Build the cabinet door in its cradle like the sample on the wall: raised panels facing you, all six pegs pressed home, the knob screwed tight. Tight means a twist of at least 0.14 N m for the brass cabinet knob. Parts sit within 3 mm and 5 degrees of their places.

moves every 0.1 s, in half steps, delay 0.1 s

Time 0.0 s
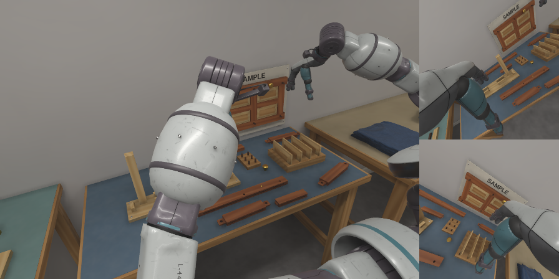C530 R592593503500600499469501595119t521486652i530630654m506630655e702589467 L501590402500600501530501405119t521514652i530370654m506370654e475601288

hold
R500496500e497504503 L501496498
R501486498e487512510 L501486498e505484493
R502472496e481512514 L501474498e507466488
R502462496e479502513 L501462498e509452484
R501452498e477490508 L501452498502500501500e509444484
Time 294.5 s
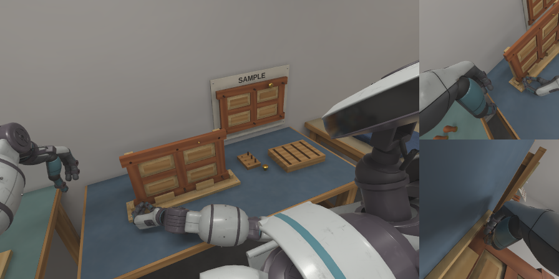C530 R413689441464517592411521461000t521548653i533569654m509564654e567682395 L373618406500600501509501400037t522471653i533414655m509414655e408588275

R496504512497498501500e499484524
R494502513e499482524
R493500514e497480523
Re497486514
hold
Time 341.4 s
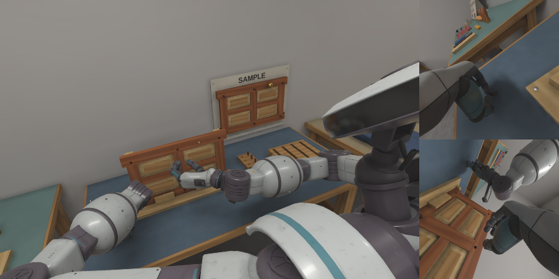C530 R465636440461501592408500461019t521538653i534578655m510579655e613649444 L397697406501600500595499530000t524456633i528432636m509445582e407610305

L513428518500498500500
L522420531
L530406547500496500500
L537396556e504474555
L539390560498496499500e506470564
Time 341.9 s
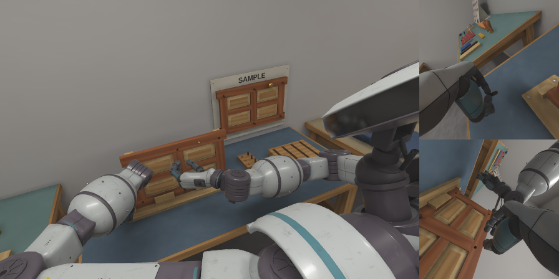C530 R465636440461501592408500461019t521538653i534578655m510579655e613649443 L401677412501600501595499531000t524456633i528432636m509445582e407605308

L539386560498494499500e509468567
L539388560500494500500e512464571
L538394557500496500500e513442567
L536400554500496500500e517418564
L527416549e520412559
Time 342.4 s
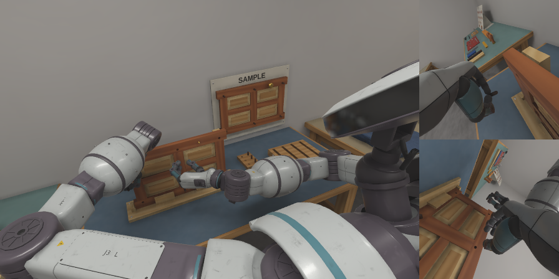C530 R465636440461501592408500461019t521538653i534578655m510579655e613649443 L411649428501600501594498535000t524456633i528432636m509445582e409595325

L517442547497498501500e521428553
L504474540e519444543
L495494536500498500500e515462532
L492502521e507480517
Le504496504
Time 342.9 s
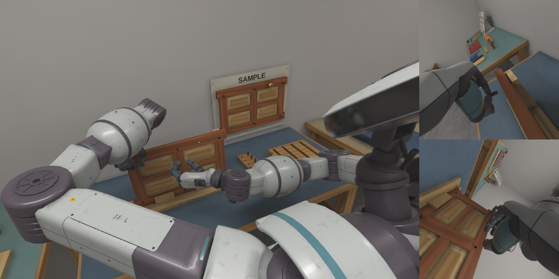C530 R465636440461501592408500461019t521538653i534578655m510579655e613649443 L414636439501600500593499537000t524456633i528432636m509445582e414578338

hold
hold
hold
hold
hold
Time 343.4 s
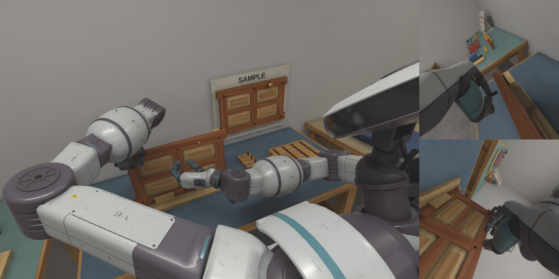C530 R465636440461501592408500461019t521538653i534578655m510579655e613649444 L414636440501600501593499537000t524456633i528432636m509445582e414577338

hold
L498502504502496501500e503494504
L496504507502492501500e506486510
L494502508502490501500e507484513
Re500498500 L495502506500490500500e506484510
hold
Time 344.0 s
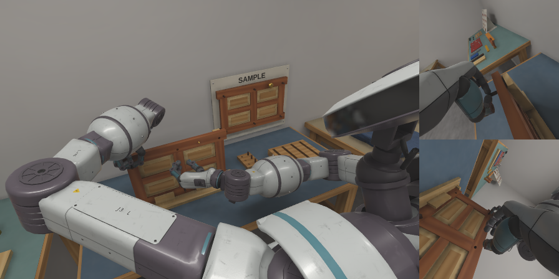C530 R465636440461501592408500461019t521538653i534578655m510579655e613649443 L413637441501600502591499542000t524456633i528432636m509445582e415575340

L499502502
hold
hold
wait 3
L499500502502500501500e502492501
L498498504e503486499
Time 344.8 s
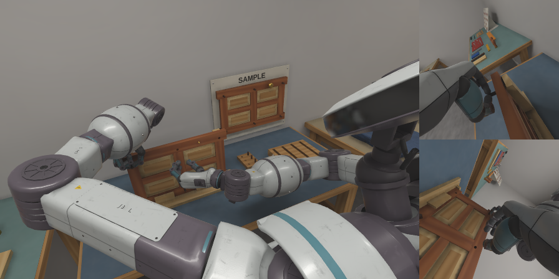C530 R465636440461501592408500461019t521538653i534578655m510579655e613649443 L412637442501600502590499544000t524456633i528432636m509445582e415574341

L497498505e505480503
L496498507e506480505
L496500507500498500500e506482505
L497500510e507484508
L497500510e507486508
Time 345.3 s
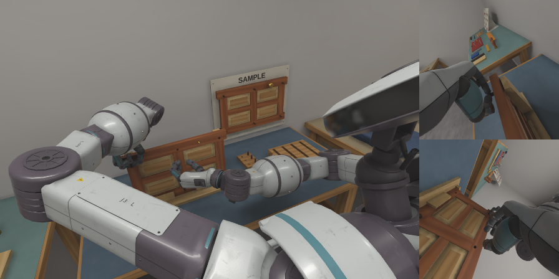C530 R465636440461501592408500461019t521538653i534578655m510579655e613649444 L412637443500600502590499544000t524456633i528432636m509445582e417570342

L496498509e506486505
Le504490502
hold
hold
hold
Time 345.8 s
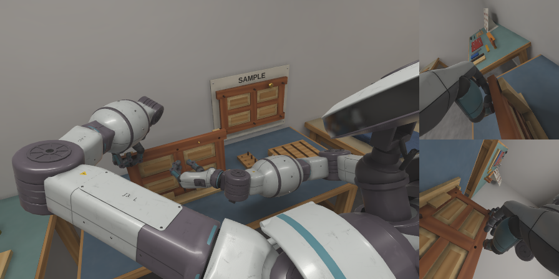C530 R465636440461501592408500461019t521538653i534578655m510579655e613649444 L411637445500600502590499544000t524456633i528432636m509445582e418567343

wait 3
L500500504
L498500508
hold
L498500504
hold
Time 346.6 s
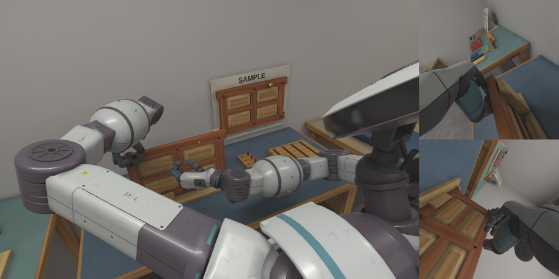C530 R465636440461501592408500461019t521538653i534578655m510579655e613649444 L411637446500600502590499545000t524456633i528432636m509445582e418567344

Lt501496498m500499499
hold
hold
hold
Rt500498500i500502500m500502500 Lt501498499i500502499
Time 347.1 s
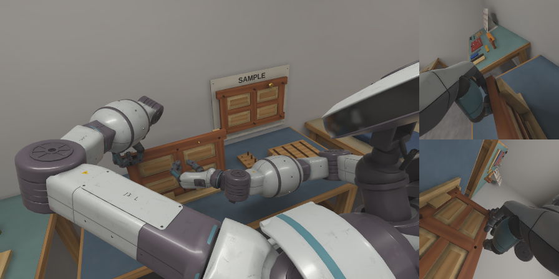C530 R465636440461501592408500461019t521538653i534578655m510579655e613649444 L411637446500600502590499544000t524456633i528432636m509444581e418567344

Lt499500500i500501500
Ri500502500 Lt500501500i500499500
Lt500501500
Lt500502500i500498500
Lt500504500i499494500m500501504
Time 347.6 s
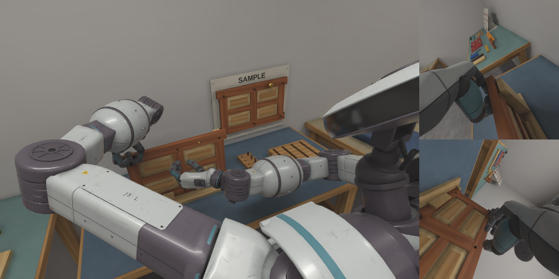C530 R465636440461501592408500461023t521536653i534580655m510580655e613649444 L411637446500600502590499544000t524457633i528431636m509444581e418567344

Lt500506500i499491500m500501507
Lt500508500i498490499m500500507
Lt500505500m500500507
Lt500502500
Lt500499500i500499500m500501503
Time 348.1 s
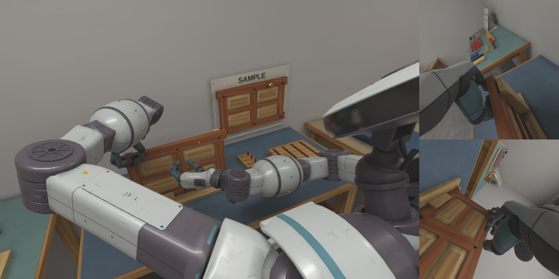C530 R465636440461501592408500461023t521536653i534580655m510580655e613649444 L411637446500600502590499544012t524465633i526420635m509445590e418567344

Lm500500502
L504500491
L511500474
L512500463500504500500
L505498460500510500500
L493494465500522500500e483492449
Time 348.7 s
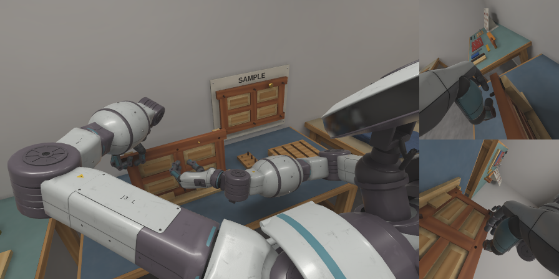C530 R465636440461501592408500461023t521536653i534580655m510580655e613649444 L412637442500600502590499544011t524464633i526419635m509445593e417567340

L479490471500532500500
R487500498 L468486470500544500500
R462500495502498501500 L461486467500552500500
R434498489504496502500 L454482463500558500500
R411498485506496501500e421500487 L452482462500560500500e478518393
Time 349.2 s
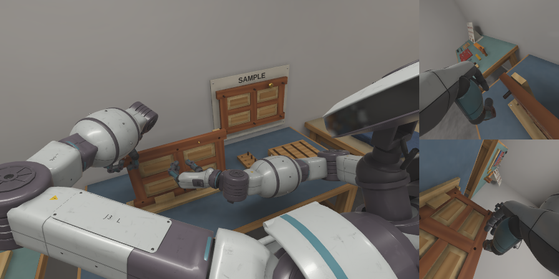C530 R462636440461501592408500461023t521536653i534580655m510580655e610649443 L407634433500600502599500513011t524464633i526419635m509445593e411568323

R395500481506496501500e408496483 L454482463500560500500e483522391
R386498481505494503500e402494478 L456480462500562500500e487528393
R386498481505494503500e403494474 L454480463500562500500e491534397
R391498481505494503500e410492470 L454482461500560500500e496538402
R404498486505494503500e422490472 L454480463501560498500e498538410
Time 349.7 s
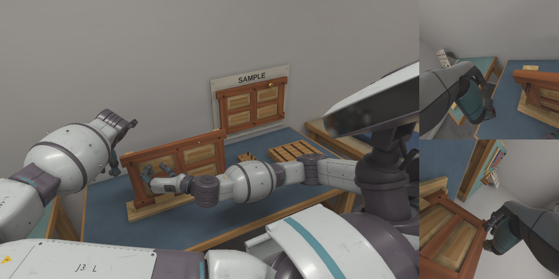C530 R436635435458495590409500458024t521536653i534580655m510580655e587649438 L395629424500600501591500460011t524464633i526419635m509445593e407574297

R423498493504494502500 L454480463501562498500e502536420
R445502504503496499500 L455482464501562498500e504534430
R465500516 L457480465503562499500e505530440
R482498518502498501500 L457480465503560499500e505522453
L457480465501560498500
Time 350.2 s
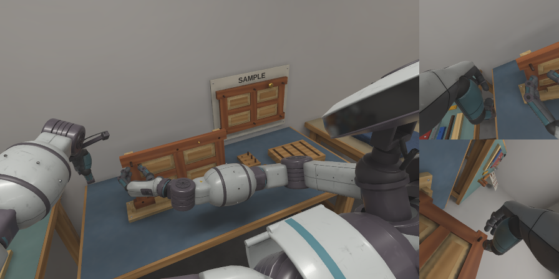C530 R417635435455492589411501455024t521536653i534580655m510580655e572646432 L384624414500600501557501418011t524464633i526419635m509445593e408582278

R499500502 L460480469501554498500
L465484471500546500500
L473490478500538500500
L480490486500528500500
L488494492500516500500
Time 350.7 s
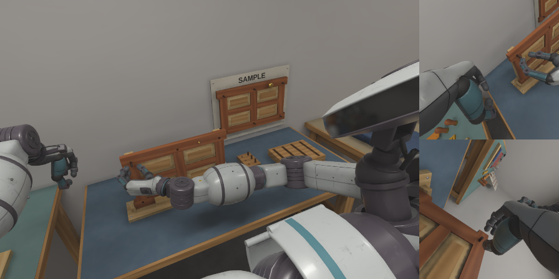C530 R416635436454491588411501454024t521536653i534580655m510580655e572646432 L374619406500600501516502401011t524464633i526419635m509445593e408585273

hold
hold
hold
hold
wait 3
R494502513
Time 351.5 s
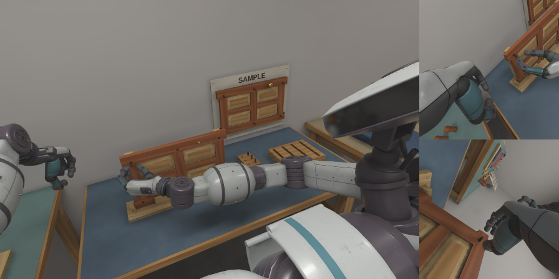C530 R416635436454491588411501454024t521536653i534580655m510580655e572646432 L373619405500600502509502400011t524464633i526419635m509445593e408585273

R489504526e496482509
R487504531e495468515
R489502526e496468513
R491502522e496478507 L500500500
R493500519
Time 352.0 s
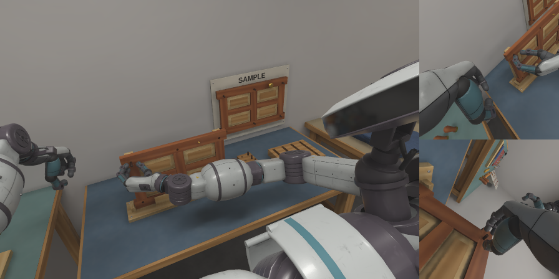C530 R414636442454491589411501454024t521536653i534580655m510580655e571641434 L373618406500600501509502400011t524464633i526419635m509445593e408585273

hold
R498500504
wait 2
Rt501505500i500496500m499496500
Rt501506500i500494500m499494500
Rt500506500i500494500m500494500
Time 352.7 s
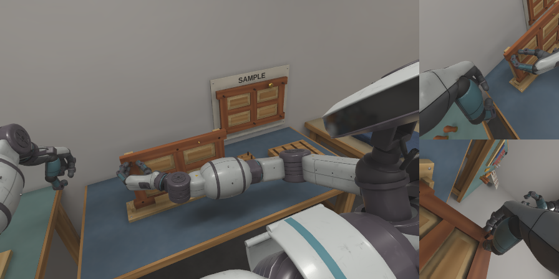C530 R413636444454491589411501454022t521537653i534579655m509580655e571640435 L373619405500600501509502400011t524464633i526419635m509445593e408585273

Rt500505500i500494500m500494500
Rt500505500i500494500m500494500
Rt500505500i500494500m500494500
Rt500505500i500494500m500494500
Rt500505500i500495500m500495500
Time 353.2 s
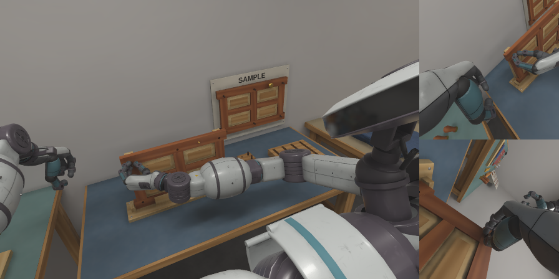C530 R413636444454491589411501454003t522546654i534569655m509569655e571640435 L373619405500600501509502400011t524464633i526419635m509445593e408585273

Rt500502499i499498499m500499499
Rt500503498i499498498m500499498
Rt500505498i499497498m500497498
Rt500506499i499496499
hold
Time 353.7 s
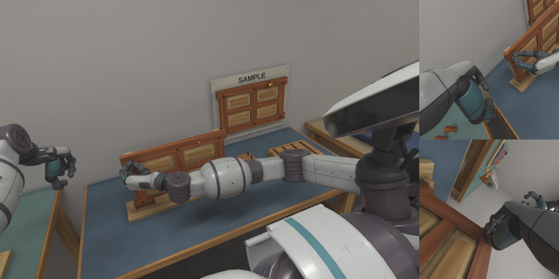C530 R413636444454491589411501454000t521548653i534566654m509566654e571640435 L373619405500600501509502400011t524464633i526419635m509445593e408585273

hold
hold
hold
R496500503e496490503
R495500506e495482506
Re496484504
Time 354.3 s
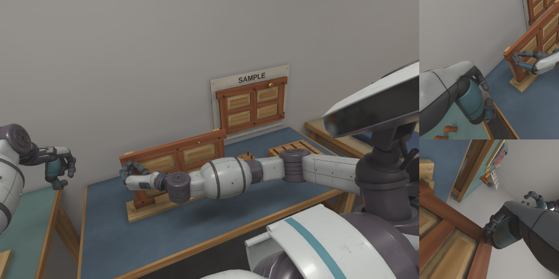C530 R413636444454491589411501454000t521549654i534566655m509566654e570639435 L373619405500600501509502400011t524464633i526419635m509445593e408585273

hold
hold
hold
Rm500497499
Rt500501499i500501500m500501500
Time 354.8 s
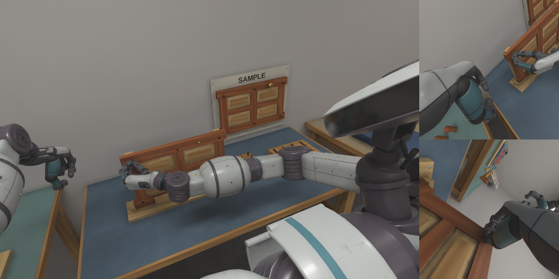C530 R412636444454491589411501454000t521549654i534566655m509566654e570637436 L373619405500600501509502400011t524464633i526419635m509445593e408585273

Rt500494499i500507500m500507500
Rt500490500i500512501m500511500
Rt500490500i501512500m500511500
Rt500494500i500506500m500506500
Rt500497500m500502500
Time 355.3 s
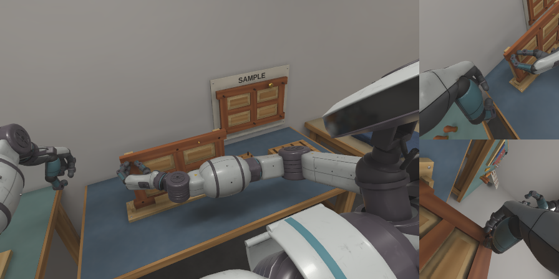C530 R412636444454491589411501454017t521540653i534578655m509577654e570637436 L373619405500600501509502400011t524464633i526419635m509445593e408585273

hold
R501500498
R505498480498500499500
R509498464496502498500
R496494460493508496500
R478492469487512496500
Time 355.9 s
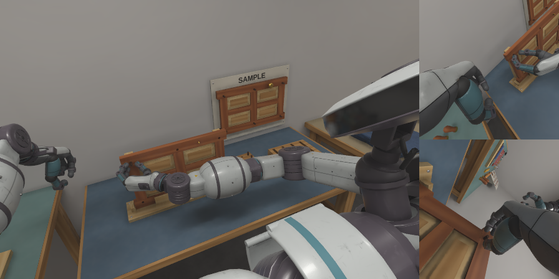C530 R413636441455493589411501455020t521538653i534578655m509578654e570638435 L373619406500600501509501400011t524464633i526419635m509445593e408585273

R470492483487512496500
R477498497491508496500
hold
hold
hold
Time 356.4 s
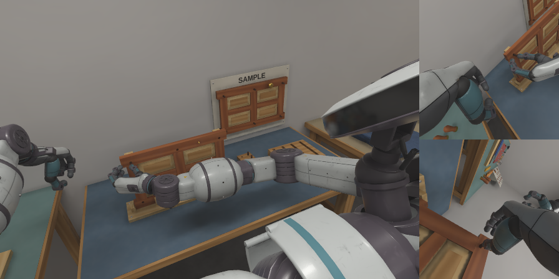C530 R409635437461501592408501461020t521538653i534578655m509578654e561636431 L373619405500600502509502400011t524464633i526419635m509445593e408585273

hold
R496502504e498492504
R493504510
R494504517e497486505
R495502520e498478508
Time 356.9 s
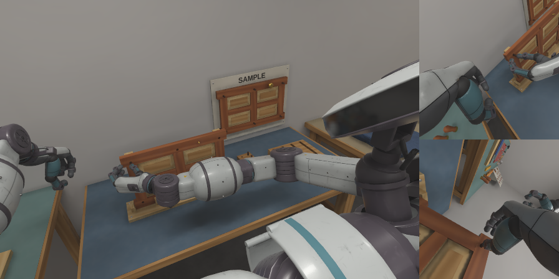C530 R408635438462501592408501462020t521538653i534578655m509578654e561635431 L373619405500600501509501400011t524464633i526419635m509445593e408585273

R494500526e497470510
R491502531t501501500e497470510
R492502530
R492504530
Rt500501501
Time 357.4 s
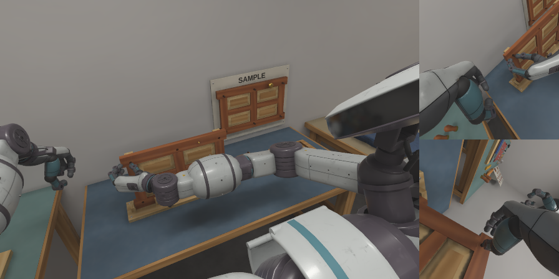C530 R408635439462501593407500462020t522538653i534578655m509578654e560630433 L373618404499600502509502400011t524464633i526419635m509445593e408585273

hold
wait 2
R495502520
R500502509
R504500497
R505498489
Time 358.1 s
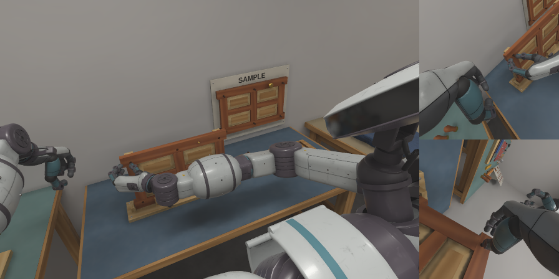C530 R408635439462501593407501462019t522539653i534578655m509578654e560630433 L373618405500600502509502400011t524464633i526419635m509445593e408585273

R504498488
hold
hold
R500500500
hold
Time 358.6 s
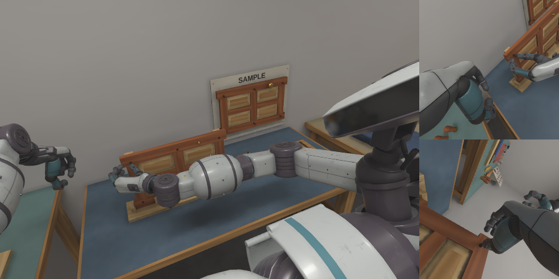C530 R409635437462501592408501461019t522539654i534578655m509578654e561631433 L373618405500600502509502400011t524464633i526419635m509445593e408585273

R500504504
R500508509
R496508516
R494504521e498492504
R493502523t500499500
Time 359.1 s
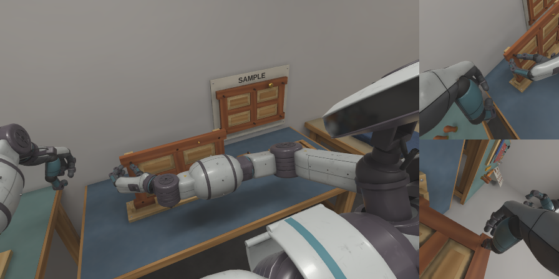C530 R409636439462501592408501462019t522539654i534578655m509578654e561631433 L373619405500600502509502400011t524464633i526419635m509445593e408585273

R492502530
R491502531
Rt499500500
R492504530
Rt499500500
